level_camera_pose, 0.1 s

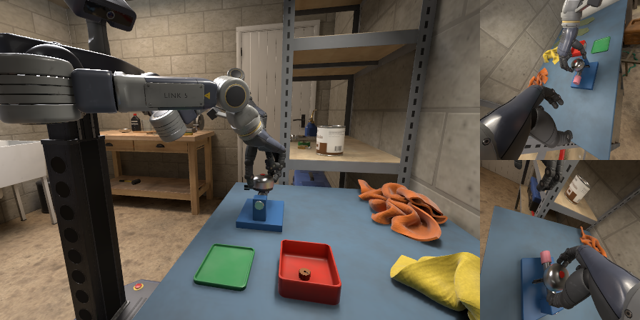R 56 173 565, 0 100 0, 77 0 64, 62, tips 15 8 124, 24 85 125, 6 85 125, -10 40 66, -21 39 59. L 36 97 794, 0 100 0, -57 0 83, 55, tips 15 -12 124, 24 -82 125, 6 -82 126, -10 -40 66, -21 -39 59. Base. Camera 279, 0 21 98, 100 1 0
R514543391500600500577500564062t500500500i500500500m500500500r500500500l500500500 L509524449500600500443500583055t500500500i500500500m500500500r500500500l500500500 B500500500

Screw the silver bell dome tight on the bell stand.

R514543391500600500547500588063l500501499
